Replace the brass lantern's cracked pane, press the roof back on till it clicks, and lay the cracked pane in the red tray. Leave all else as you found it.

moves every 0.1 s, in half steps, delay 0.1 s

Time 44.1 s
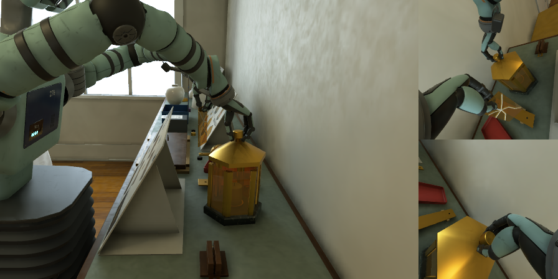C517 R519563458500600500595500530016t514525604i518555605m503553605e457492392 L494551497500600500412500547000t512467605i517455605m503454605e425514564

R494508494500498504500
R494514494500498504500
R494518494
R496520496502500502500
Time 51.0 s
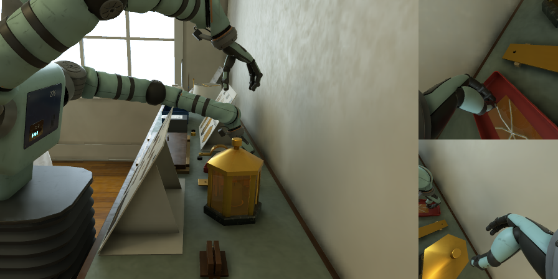C517 R518528457500600500595500531059t513504604i518575605m503575605e451483389 L532613531480598504405480523000t513464603i518455605m504454605e447547544

Lt500516501i500486501m500487501
hold
hold
hold
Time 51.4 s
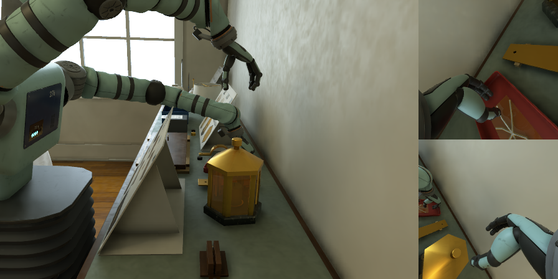C517 R518528457500600500595500531059t513504604i518575605m503575605e451483389 L532613531481598504404481523027t513480605i518440606m504440606e447547544

hold
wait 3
L496486498
L496472500
L498452502
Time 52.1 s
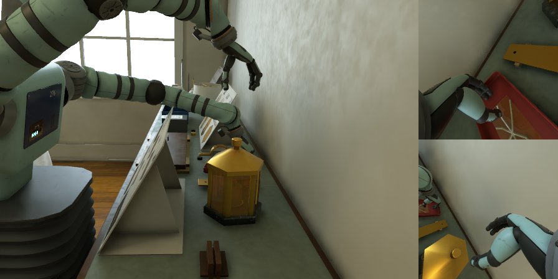C517 R518528457500600500595500531059t513504604i518575605m503575605e451483389 L532612531481598504404481523032t513482605i518438606m504438606e447546544

L498432504500500496500t500502500i500499500m500499500
L495416510498500494500t500507500i500493500m500493500e491458519
L495404516497500490500t500513500i500488500m500488500e484452525
L494396522497500488500t500513500i500488500m500488500
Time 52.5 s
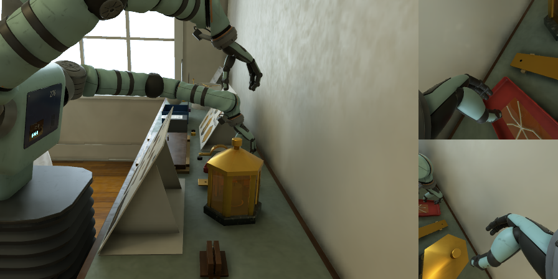C517 R518528457500600500595500531059t513504604i518575605m503575605e451483389 L532599532484599504404484523036t513484605i518436606m504436606e445539549

L496392526497500486500m500492499
L498394524495500486500
L496406522497500488500
L497428516497500492500
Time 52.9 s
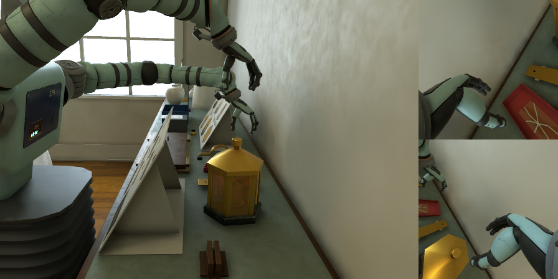C517 R518528457500600500595500531059t513504604i518575605m503575605e451483389 L532579537494600502403494523059t513496605i518425606m504425605e439529555

L497452508498500494500
L498474504
hold
hold
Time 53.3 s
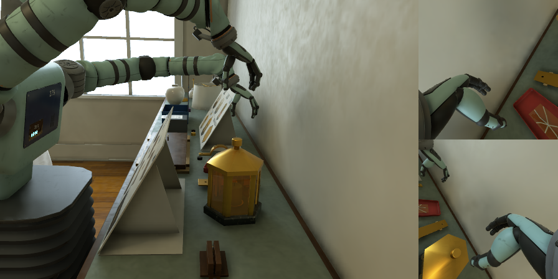C517 R518528457500600500595500531059t513504604i518575605m503575605e451483389 L532565541500600500403500523061t513497605i518425606m504424605e437526557

hold
hold
hold
hold
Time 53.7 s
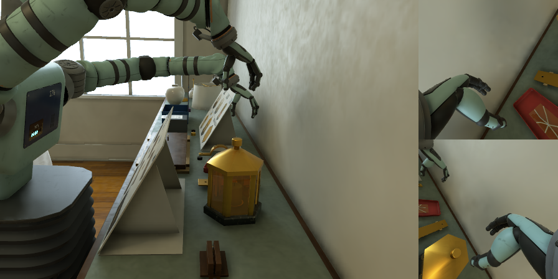C517 R518528457500600500595500531059t513504604i518575605m503575605e451483389 L532565541500600500403500523061t513498605i518425606m504424605e437526557

hold
hold
hold
hold
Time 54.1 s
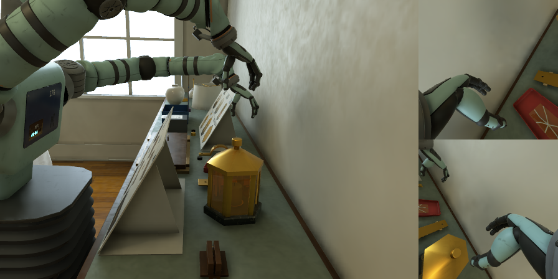C517 R518528457500600500595500531059t513504604i518575605m503575605e451483389 L532565541500600500403500523061t513498605i518425606m504424605e437526557

done
